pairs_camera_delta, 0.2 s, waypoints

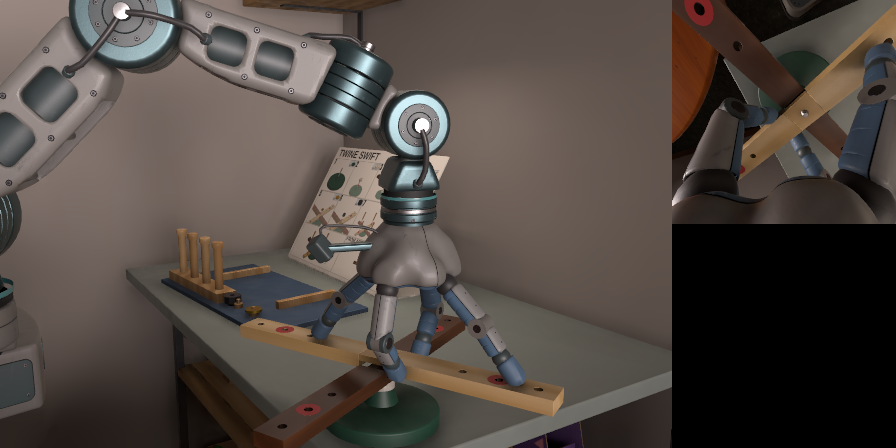R 80 152 710, 2 98 19, 57 -17 81, 29, tips 0 -24 155, 119 0 141, 0 24 156, -121 0 141. Camera 353, -1 -98 -17

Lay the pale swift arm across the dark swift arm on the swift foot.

position x=+0 y=+0 z=+0 rotation rx=+0.0 ry=+0.0 rz=+0.1 grip=-14 thumb thumb_x=+0 thumb_y=+29 thumb_z=-18 index index_x=-6 index_y=+0 index_z=+5 middle middle_x=+0 middle_y=-46 middle_z=-36 ring ring_x=+7 ring_y=+0 ring_z=+5
